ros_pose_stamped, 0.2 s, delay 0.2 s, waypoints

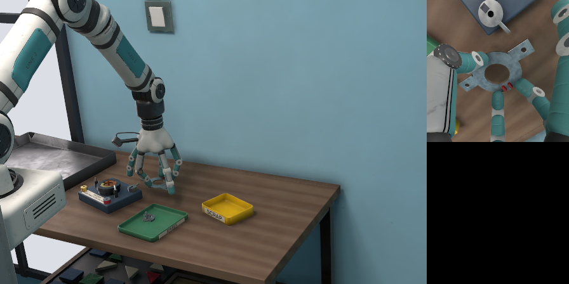R 628 -64 53, -1 1 -100, 91 -41 -1, 49, tips 0 -32 146, 89 -29 145, 19 26 146, -19 26 147, -92 -30 144. Camera -876 -909 852, 84 38 -38, 38 -92 -8
pose: {position: {x: 0.6284, y: -0.0638, z: 0.0530}, orientation: {x: -0.840, y: -0.542, z: 0.002, w: 0.005}}
gripper: {position: 0.0487}
thumb: {thumb_x: 0.0000, thumb_y: -0.0323, thumb_z: 0.1465}
index: {index_x: 0.0889, index_y: -0.0287, index_z: 0.1447}
middle: {middle_x: 0.0191, middle_y: 0.0261, middle_z: 0.1462}
ring: {ring_x: -0.0190, ring_y: 0.0263, ring_z: 0.1469}
little: {little_x: -0.0920, little_y: -0.0296, little_z: 0.1442}

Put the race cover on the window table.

pose: {position: {x: 0.6389, y: -0.0880, z: 0.0174}, orientation: {x: -0.837, y: -0.547, z: -0.001, w: 0.000}}
gripper: {position: 0.0339}
thumb: {thumb_x: 0.0000, thumb_y: -0.0203, thumb_z: 0.1415}
index: {index_x: 0.0886, index_y: -0.0285, index_z: 0.1448}
middle: {middle_x: 0.0130, middle_y: 0.0182, middle_z: 0.1422}
ring: {ring_x: -0.0122, ring_y: 0.0163, ring_z: 0.1426}
little: {little_x: -0.0904, little_y: -0.0289, little_z: 0.1449}
